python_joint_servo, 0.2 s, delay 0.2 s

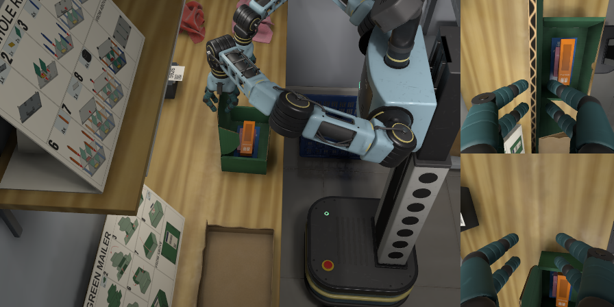R joints 115 51 -117 104 -85 73 52, 515 -231 951, 18 0 -98, -98 4 -18, 49, tips 19 -33 131, 19 33 131, -19 33 131, -19 -33 131. L joints 110 4 -105 62 112 -86 53, 541 -7 1014, 4 0 -100, -100 4 -4, 24, tips 19 20 131, 19 -20 131, -19 -20 131, -19 20 131. Torso joints 659. Base. Camera 372 1148 2235, 8 -62 -78, -100 -9 -3
right.servo_j([2.004, 0.892, -2.037, 1.812, -1.481, 1.276, 0.908])
right.gripper.move(0.049)
right.move_thumb(0.019, -0.033, 0.131)
right.move_index(0.019, 0.033, 0.131)
right.move_middle(-0.019, 0.033, 0.131)
right.move_ring(-0.019, -0.033, 0.131)
left.servo_j([1.922, 0.068, -1.836, 1.082, 1.950, -1.509, 0.924])
left.gripper.move(0.024)
left.move_thumb(0.019, 0.020, 0.131)
left.move_index(0.019, -0.020, 0.131)
left.move_middle(-0.019, -0.020, 0.131)
left.move_ring(-0.019, 0.020, 0.131)
torso.move(0.659)
base.move(0.000, 0.000, 0.000)

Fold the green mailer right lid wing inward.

right.servo_j([2.004, 0.891, -2.037, 1.811, -1.480, 1.276, 0.908])
right.gripper.move(0.050)
right.move_index(0.019, 0.034, 0.131)
left.servo_j([1.902, 0.044, -1.836, 1.056, 1.948, -1.505, 0.923])
